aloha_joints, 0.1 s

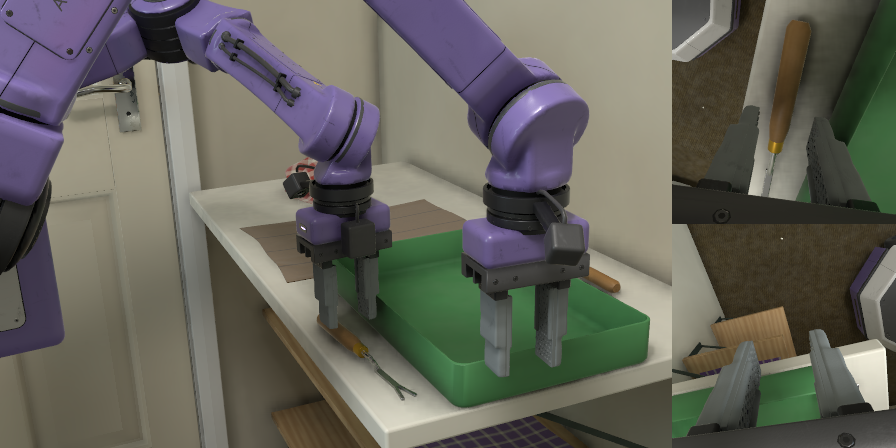R joints 151 9 -9 105 9 -52 -76, 488 -337 89, 0 0 -100, -99 15 0, 39. L joints 108 0 67 87 -45 -82 13, 438 -84 46, 0 0 -100, 100 1 0, 38. Torso joints 667. Base. Camera 78 -861 426, 39 87 -31, 90 -43 -5
[1.890, 0.008, 1.168, 1.514, -0.794, -1.434, 0.224, 0.40, 2.627, 0.157, -0.154, 1.837, 0.153, -0.900, -1.335, 0.41, 0.667, 0.000, 0.000, 0.000]

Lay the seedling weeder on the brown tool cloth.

[1.886, 0.019, 1.160, 1.527, -0.806, -1.423, 0.222, 0.40, 2.627, 0.156, -0.154, 1.837, 0.153, -0.901, -1.335, 0.41, 0.667, 0.000, 0.000, 0.000]
